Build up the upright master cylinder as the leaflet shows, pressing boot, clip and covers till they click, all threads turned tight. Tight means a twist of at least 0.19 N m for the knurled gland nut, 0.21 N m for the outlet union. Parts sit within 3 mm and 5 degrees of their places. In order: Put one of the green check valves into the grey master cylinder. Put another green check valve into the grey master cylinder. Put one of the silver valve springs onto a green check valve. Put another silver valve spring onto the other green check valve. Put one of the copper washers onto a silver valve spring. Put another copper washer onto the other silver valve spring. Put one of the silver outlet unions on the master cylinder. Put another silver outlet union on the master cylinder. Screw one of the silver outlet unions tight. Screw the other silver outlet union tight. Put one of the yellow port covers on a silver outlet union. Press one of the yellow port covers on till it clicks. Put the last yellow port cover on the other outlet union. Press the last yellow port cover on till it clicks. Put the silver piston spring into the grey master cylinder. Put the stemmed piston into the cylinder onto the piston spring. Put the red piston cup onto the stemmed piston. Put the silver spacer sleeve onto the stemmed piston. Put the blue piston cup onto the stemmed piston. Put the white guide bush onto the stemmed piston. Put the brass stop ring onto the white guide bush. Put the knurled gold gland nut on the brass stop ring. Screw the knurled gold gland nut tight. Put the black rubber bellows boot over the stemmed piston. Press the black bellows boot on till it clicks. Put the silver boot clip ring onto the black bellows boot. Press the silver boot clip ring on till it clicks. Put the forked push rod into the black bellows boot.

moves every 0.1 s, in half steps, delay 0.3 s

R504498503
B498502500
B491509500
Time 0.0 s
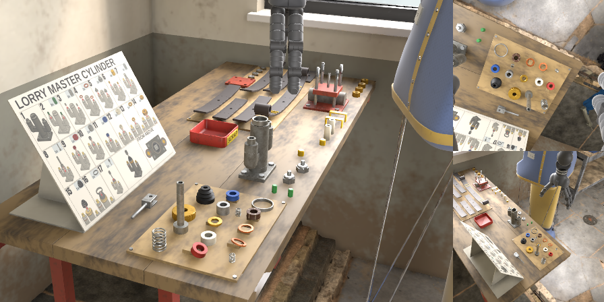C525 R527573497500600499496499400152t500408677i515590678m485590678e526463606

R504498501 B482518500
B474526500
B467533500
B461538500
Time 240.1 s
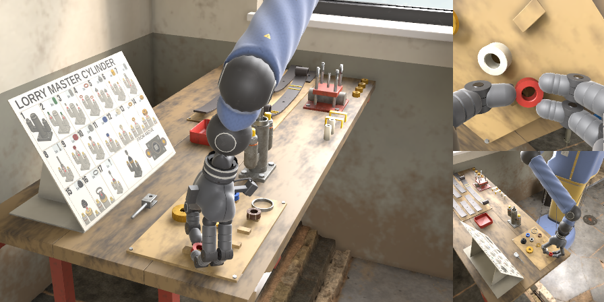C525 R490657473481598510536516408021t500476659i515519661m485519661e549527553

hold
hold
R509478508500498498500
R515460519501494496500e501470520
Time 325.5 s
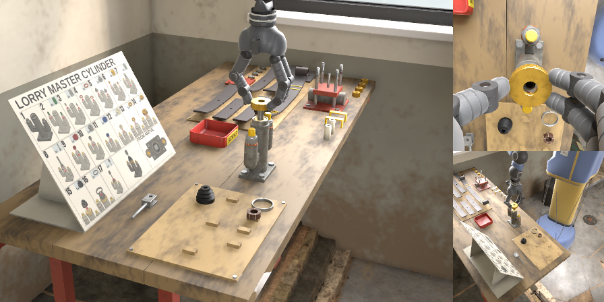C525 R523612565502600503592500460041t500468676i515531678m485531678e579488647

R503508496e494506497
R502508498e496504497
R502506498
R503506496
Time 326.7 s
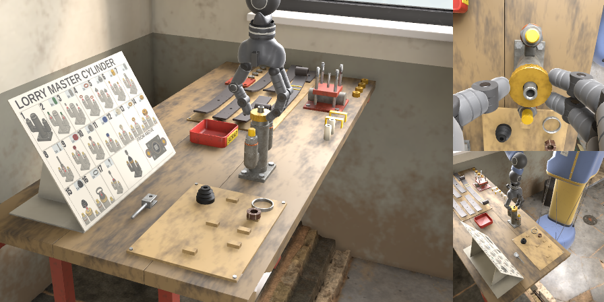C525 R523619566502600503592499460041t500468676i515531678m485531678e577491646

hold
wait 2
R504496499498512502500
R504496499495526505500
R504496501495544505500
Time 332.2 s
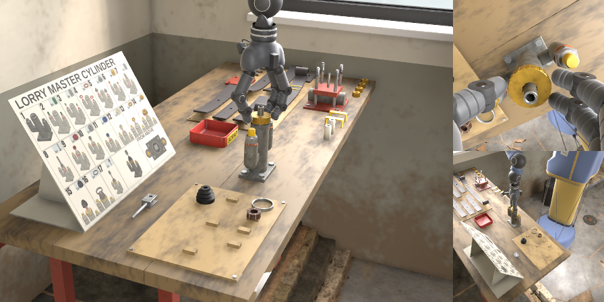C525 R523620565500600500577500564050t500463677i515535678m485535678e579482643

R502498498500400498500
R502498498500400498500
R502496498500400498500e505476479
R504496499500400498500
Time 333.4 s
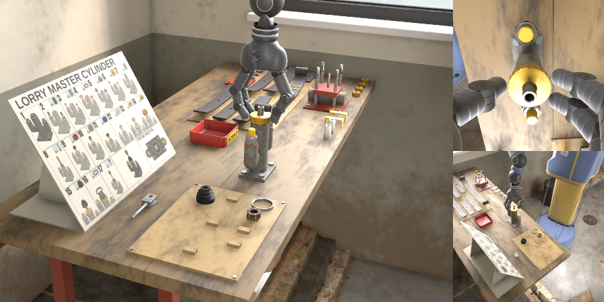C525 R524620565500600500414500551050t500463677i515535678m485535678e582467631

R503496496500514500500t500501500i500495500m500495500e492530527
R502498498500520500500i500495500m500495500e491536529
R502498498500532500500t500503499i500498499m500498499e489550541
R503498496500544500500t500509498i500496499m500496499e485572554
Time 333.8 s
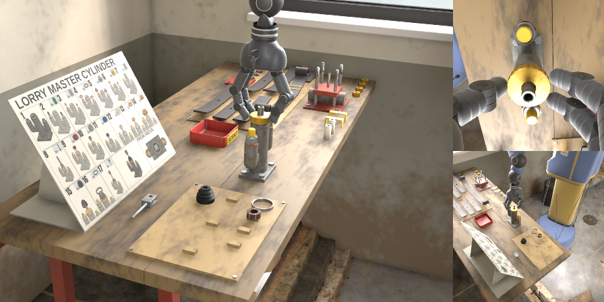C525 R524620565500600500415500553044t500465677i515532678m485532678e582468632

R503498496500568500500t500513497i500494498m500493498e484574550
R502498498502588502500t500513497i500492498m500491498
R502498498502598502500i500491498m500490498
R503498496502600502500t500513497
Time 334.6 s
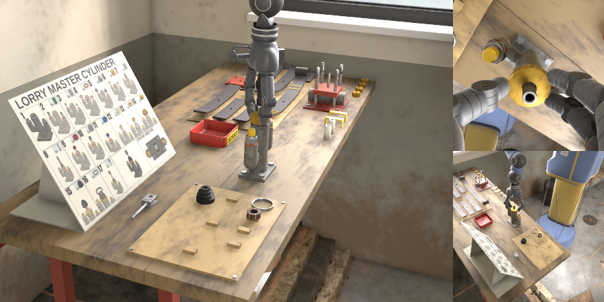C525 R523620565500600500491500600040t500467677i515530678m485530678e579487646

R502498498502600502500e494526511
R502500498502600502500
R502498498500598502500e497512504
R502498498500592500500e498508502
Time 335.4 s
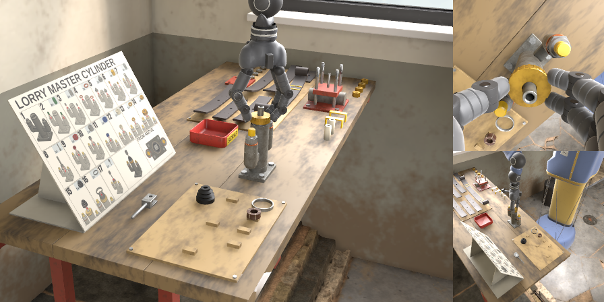C525 R523620565500600500598500520040t500467677i515530678m485530678e577495650

R502498500500600502500
R502498498502600502500
R502500498502600500500e495524507
R502498498502600500500
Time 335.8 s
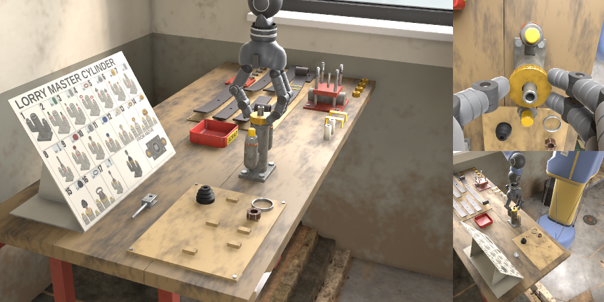C525 R523620566500600500587500451040t500467677i515530678m485530678e577499652

R504498499502600502500
R504500499502600502500e498522510
R504498499500598502500
R504498499500596502500
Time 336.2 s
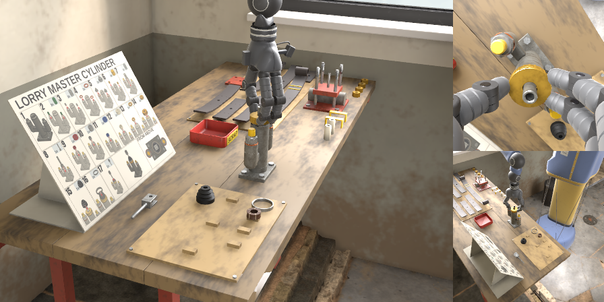C525 R523620566501600500532500405040t500468677i515530678m485531678e576503654

R504500499502596500500e497522506
R502498498502596500500
R502498498502594500500e498512502
R504500499502592500500e501486496
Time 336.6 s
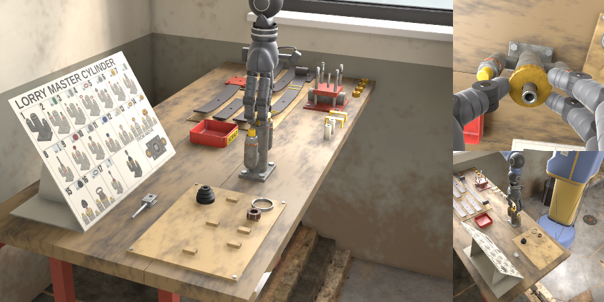C525 R523620566500600499461499408040t500468677i515530678m485531678e576508656

R504498499502592500500e501482494
R502498498502592502500
R502500498500564500500
R502498498500526500500
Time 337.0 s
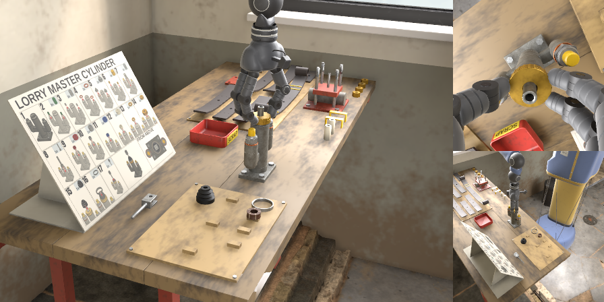C525 R524620566500600499411500455040t500468677i515531678m485531678e576508656

hold
hold
R502498498500496500500t500507498i500494498m500494498e501486494
R502498498500492500500t500501500i500499500m500499500e503474492
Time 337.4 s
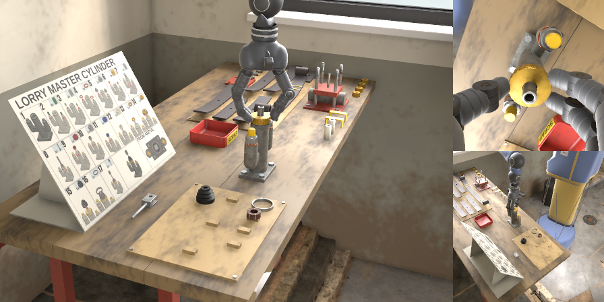C525 R524620565500600499400500499040t500468677i515531678m485531678e576509656

R502498500500484500500t500499500i500501500m500501500e504468488
R502498500500472498500t500498500i500502500m500503500
R502498500500446498500t500497500i500503500m500504500
R502498498500418500500t500497500i500503500e501486494
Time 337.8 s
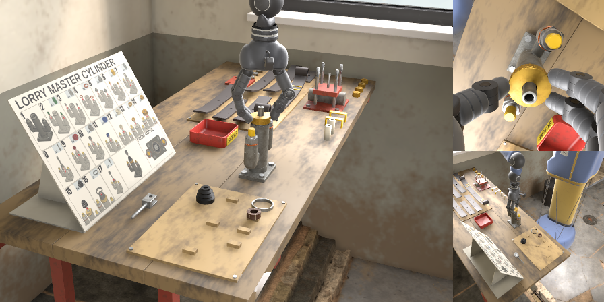C525 R524620565500600499400500496041t500467677i515531678m485531678e576506655

R502496498500404500500
R502496498500402498500m500501500e502480490
R501498496500402498500
R500496498500402500500e502482490
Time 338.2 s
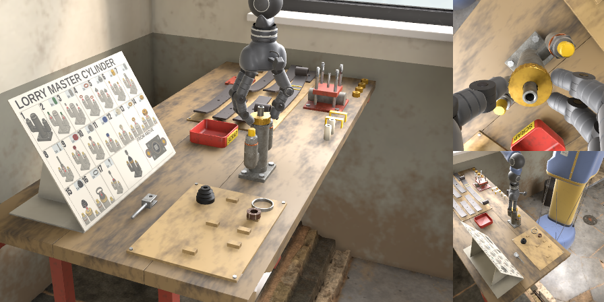C525 R524621566500600500409500459048t500464677i515535678m485535678e577502654

R500496498500402500500
R500496498500406498500
R500498498500408498500
R500496498500406498500
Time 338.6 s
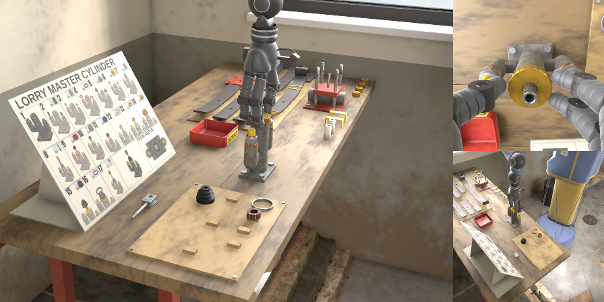C525 R523620566500600500459500409050t500463677i515536678m485535678e577497651

R500496498500404500500
R501496496498402500500
R503498496500402498500e501484492
R501498496500402498500
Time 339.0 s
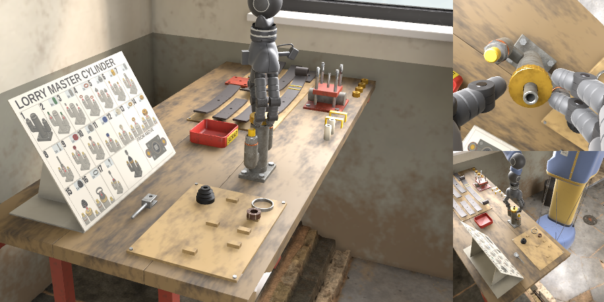C525 R523620566501600500527500404050t500463677i515536678m485536678e578494650

R501496496500402500500e502478486
R502496498500402500500
R503496496500402498500e502478486
R503498496500402498500
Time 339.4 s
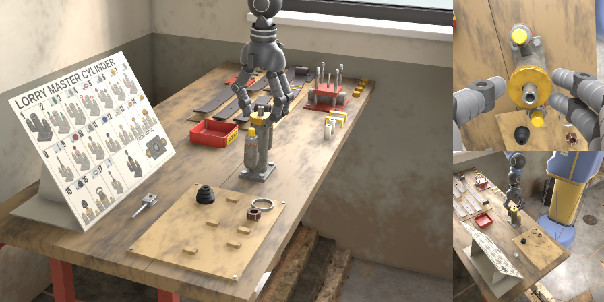C525 R523620565500600500584500446050t500463677i515536678m485536678e578490647

R501496496500402500500e503478484
R502498498500402500500
R503496496500402498500e503478484
R503498496500402498500
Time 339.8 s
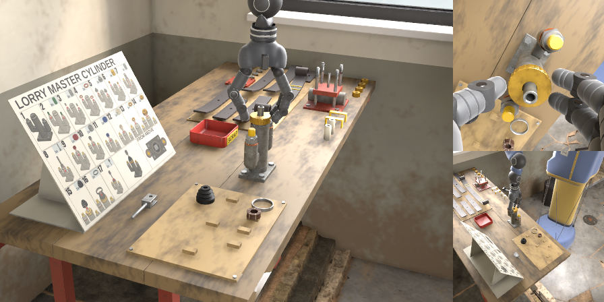C525 R523620565500600500599500516050t500463677i515536678m485536678e579485644

R503496496500402498500e505476483
R502496498498402498500
R502496498500402500500e505476483
R504498499500402500500
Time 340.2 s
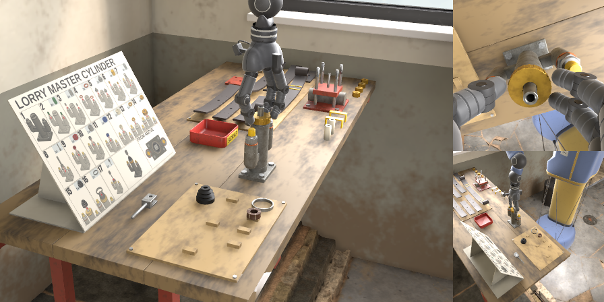C525 R523620565500600501563500577050t500463677i515536678m485536678e579479640

R504496499500402498500e504476478
R502498498500402498500
R502496498500402498500
R502496498500402498500e504476476
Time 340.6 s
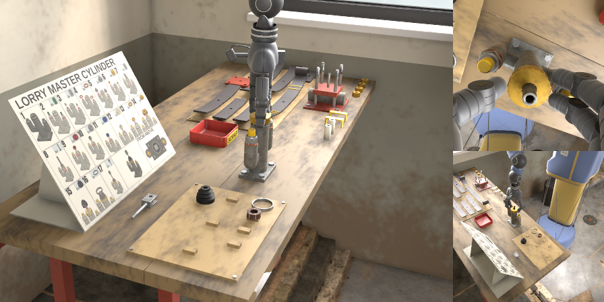C525 R523620565500600500496500600050t500463677i515536678m485536678e581473636

R502496498498408500500
R502496498500442500500
R502498500500480500500
hold
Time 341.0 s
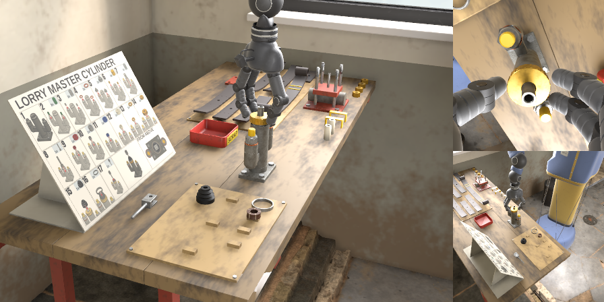C525 R524620565500600500431500572050t500463677i515536678m485536678e582468631

R502498498
Rt500505500i500496500m500495500
R503496496500504500500t500506500i500495500
R503496496500508500500t500502500i500495500m500494500e494520515
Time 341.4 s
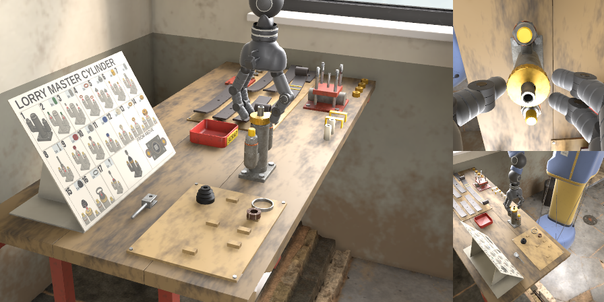C525 R524620565500600500414500551050t500463677i515536678m485536678e583466630

R502498498500514500500t500500499i500495500m500494500e492528525
R502498500500520500500t500504499i500498499m500498499e491534529
R502498498502530500500t500509498i500496499m500496499e489540531
R503498496502544500500t500514497i500493498m500493498
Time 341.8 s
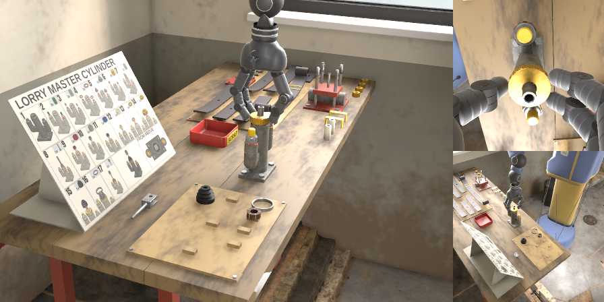C525 R524620565500600500416500554044t500466677i515532678m485532679e583467631

R503498496500568502500t500515496i500492498m500491498
R500498498500588502500i500491498
R500498498500598502500e491530519
R500498498502600500500
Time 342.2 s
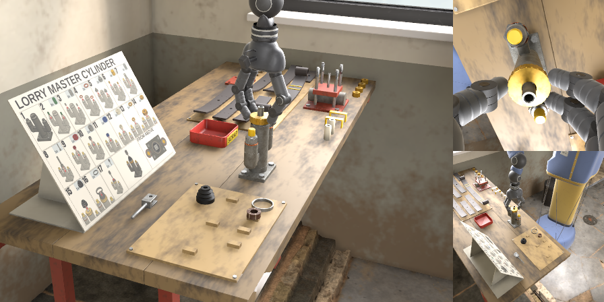C525 R524620565500600500430500571042t500467677i515531678m485530678e581474636

R500498498500600500500
R500498498500600502500e495530519
R502498498502600502500
R502498498502600502500
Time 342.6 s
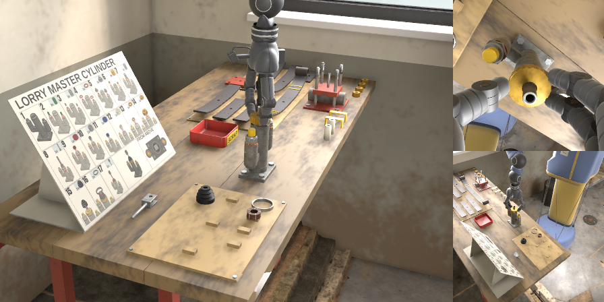C525 R523620565500600500492500600041t500467677i515531678m485530678e580479641

R500498498500600502500e494530515
R502498500500600502500
R502498498502600502500
R502498498502600500500e494528513
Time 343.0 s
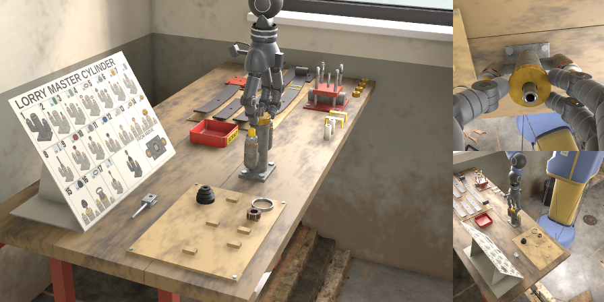C525 R523620565500600500561500579041t500467677i515531678m485530678e579485645

R502498498500600500500
R502498500500600502500e498526514
R502498500502600502500
R504498499502600502500
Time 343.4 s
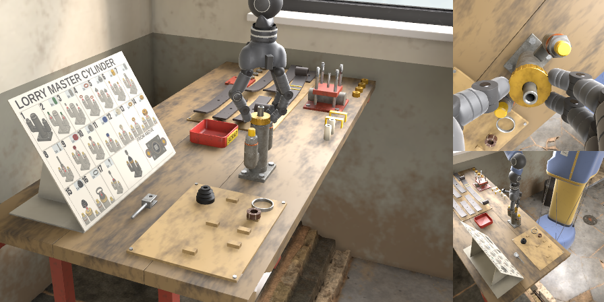C525 R523620565500600500598500518041t500467677i515531678m485530678e578490647

R502498498502600502500e496526514
R504498499500600502500
R504498499500600502500e496524510
R504498499502600502500
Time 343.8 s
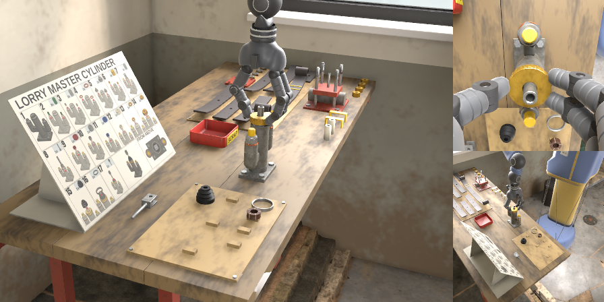C525 R523620566500600500584500446041t500467677i515531678m485530678e577496650

R504498499502600500500
R504498499502600500500e497522508
R504498499502600502500
R504498499502600502500e497522508
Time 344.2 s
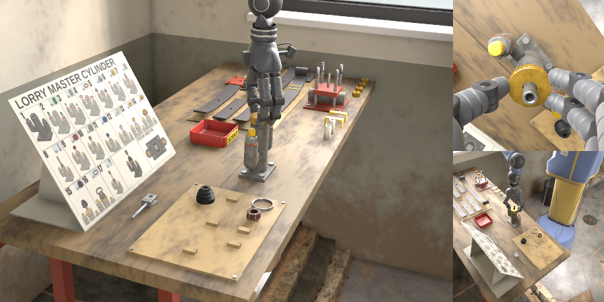C525 R523620566500600500526500403041t500467677i515531678m485530678e577500653

R504498499500600500500
R504498499502598500500e497520506
R504498499502596500500t500512497m500490497
R503498496502596500500e495520503
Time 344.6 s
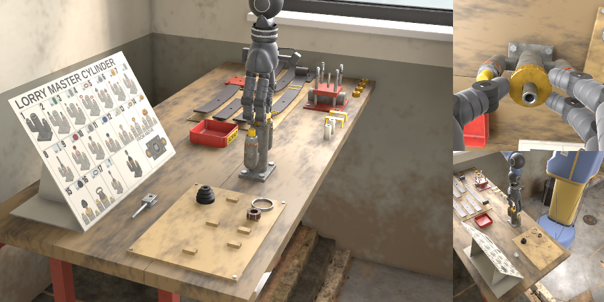C525 R523620566500600500454500411041t500468677i515531678m485531678e577504655

R503498496502596502500
R503498496502578502500
R502498498500540500500
R502498498500512498500
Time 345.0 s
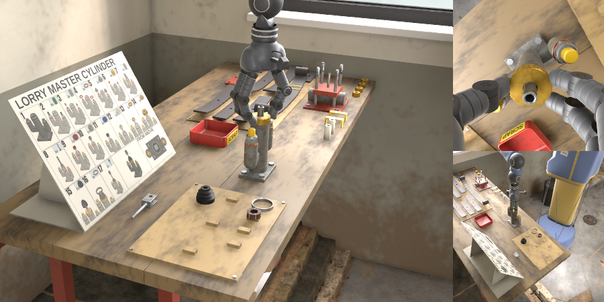C525 R524621566500600499407500463041t500468677i515531678m485531678e576508656

Re500494498
hold
hold
hold
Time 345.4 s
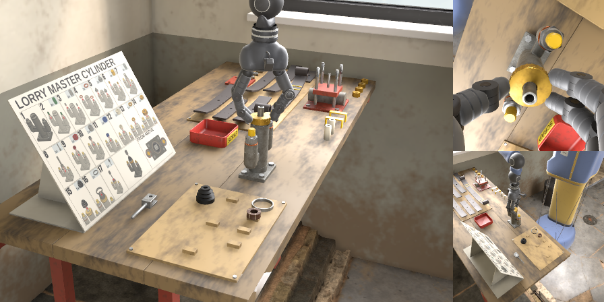C525 R524621565500600499400500498041t500468677i515531678m485531678e576511656

R502498498500496500500t500507499i500494499m500494499
R502498498500492500500t500501500i500499500m500499500e501488496
R502498498500484500500t500499500i500501500m500501500e501484494
R502498498500474500500t500498500i500503500m500503500
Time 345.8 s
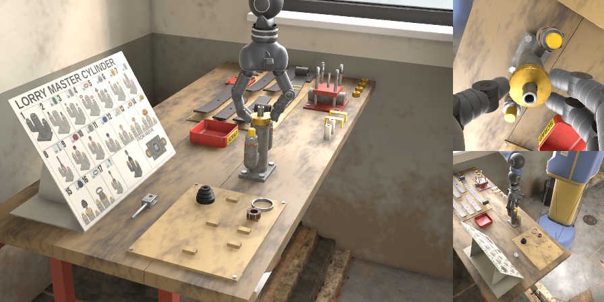C525 R524621565500600500400500498041t500468677i515531678m485531678e576509656

R502498498500446500500t500497500i500504500m500504500
R502498500500418498500e501488496
R502498498500404498500i500501500
R500496498500402500500e501484492
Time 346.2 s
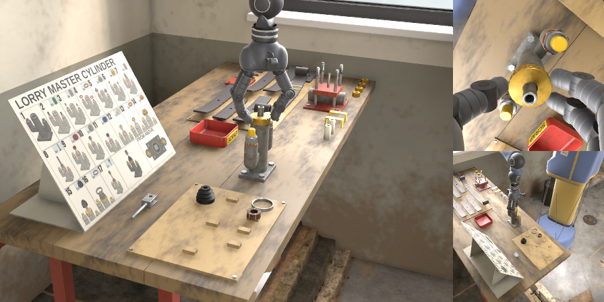C525 R524621566500600499402500482046t500465677i515534678m485533678e576507655

R500496498500402500500
R500494498500402498500e501482492
R502496498500402498500
R500496498500402500500e501482492
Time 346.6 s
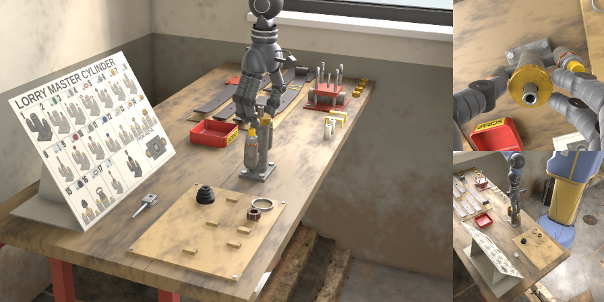C525 R523621566500600500436500423050t500463677i515536678m485535678e577503654

R500498498500402500500
R500498498500402498500e502482490
R501498496500402498500
R501496496500402498500e502480490
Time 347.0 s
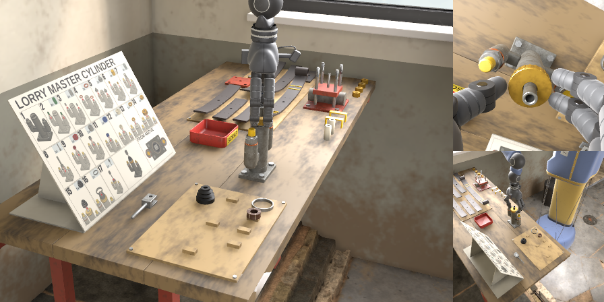C525 R523621566500600500504500400050t500463677i515536678m485535678e577499652

R503496496500402498500
R501496496500402500500e502480490
R500498498500402500500
R502496498498402498500e504480488
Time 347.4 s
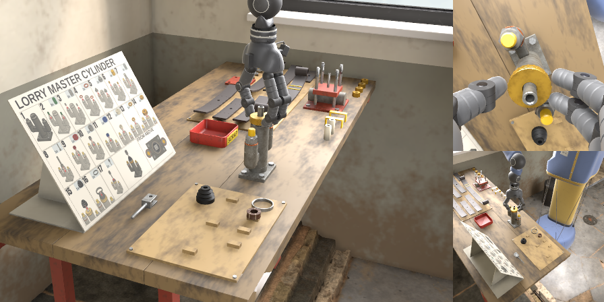C525 R523621566501600500570500428050t500463677i515536678m485535678e577494650

R502496498500402498500
R501496496500402500500
R503498496500402500500e502480486
R503496496500402498500
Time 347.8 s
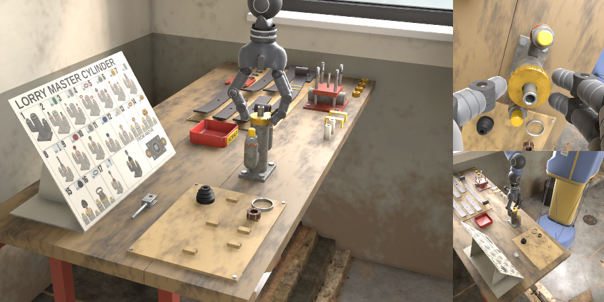C525 R523621566501600500600500493050t500463677i515536678m485536678e578489647

R503496496500402498500e503478484
R503498496498402498500
R502496498498402500500e504478486
R502496498500402500500
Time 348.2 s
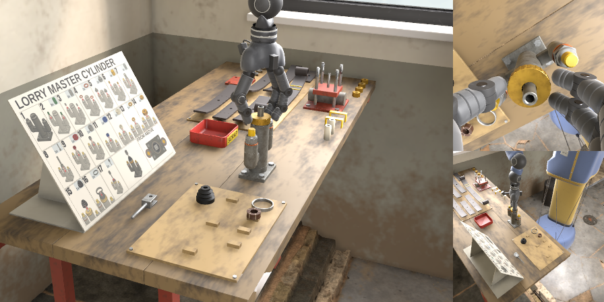C525 R523621565500600501579500561050t500463677i515536678m485536678e579484644

R504496499500402500500
R505498497500402498500e503480482
R502498498500402498500
R502496498500402500500
